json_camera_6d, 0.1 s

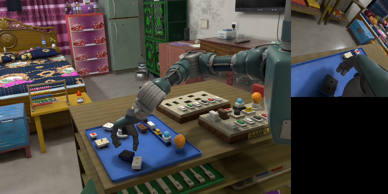R -69 171 952, 5 94 33, -86 -12 49, 56, tips 15 11 124, 24 82 126, 6 82 125, -10 40 66, -22 39 60. Base. Camera 528, -6 -94 -33
{"arm": {"position": [-0.069, 0.171, 0.952], "rotation": [-0.499, 0.315, -0.807, -0.865, -0.122, 0.487], "gripper": 0.056, "thumb": [0.015, 0.011, 0.124], "index": [0.024, 0.082, 0.126], "middle": [0.006, 0.082, 0.125], "ring": [-0.010, 0.040, 0.066], "little": [-0.022, 0.039, 0.060]}, "base": [0.000, 0.000, 0.000]}

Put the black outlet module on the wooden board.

{"arm": {"position": [-0.067, 0.183, 0.958], "rotation": [-0.498, 0.323, -0.805, -0.865, -0.123, 0.486], "gripper": 0.056, "thumb": [0.015, 0.011, 0.124], "index": [0.024, 0.082, 0.126], "middle": [0.006, 0.082, 0.125], "ring": [-0.010, 0.040, 0.067], "little": [-0.021, 0.039, 0.060]}, "base": [0.000, 0.000, 0.000]}
